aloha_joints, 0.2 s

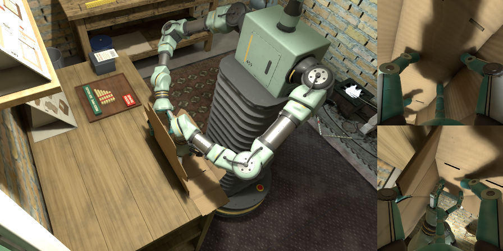R joints 40 52 -73 108 -104 26 49, 456 -96 861, 32 78 -54, -93 37 -1, 92, tips 0 -56 147, 46 27 146, -46 27 147. L joints 60 18 -84 93 96 -106 -13, 452 36 817, -1 -1 -100, 52 85 -1, 91, tips 0 54 147, 47 -27 147, -46 -27 147. Torso joints 422. Base. Camera 791 547 1860, -36 -49 -79, -86 51 7
[1.050, 0.309, -1.466, 1.630, 1.668, -1.855, -0.228, 0.64, 0.000, 0.054, 0.147, 0.047, -0.027, 0.147, -0.046, -0.027, 0.147, 0.697, 0.902, -1.269, 1.877, -1.811, 0.458, 0.858, 0.65, 0.000, -0.056, 0.147, 0.046, 0.027, 0.146, -0.046, 0.027, 0.147, 0.422, 0.000, 0.000, 0.000]

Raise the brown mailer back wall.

[1.031, 0.302, -1.476, 1.622, 1.632, -1.845, -0.222, 0.67, 0.000, 0.054, 0.147, 0.047, -0.032, 0.148, -0.049, -0.029, 0.148, 0.683, 0.894, -1.278, 1.883, -1.907, 0.441, 0.919, 0.64, 0.000, -0.052, 0.147, 0.047, 0.027, 0.146, -0.046, 0.027, 0.147, 0.421, 0.000, 0.000, 0.000]
